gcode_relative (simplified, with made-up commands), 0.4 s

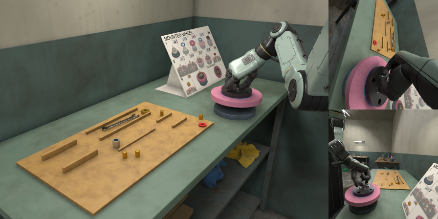R 601 -279 104, 43 -23 -87, 32 94 -9, 0, tips 22 42 129, 25 68 131, 8 53 86, -13 49 77. Base. Camera -116 556 493, 75 -52 -41, -57 -83 0

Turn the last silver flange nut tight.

G91 G1 X-0.3 Y-2.3 Z-0.3 A0.2 B-0.3 C-31.6 S0.0
M100 (thumb) 0.8 1.9 -1.2
M100 (index) 0.0 -1.4 -0.3
M100 (middle) 0.1 0.1 -1.4
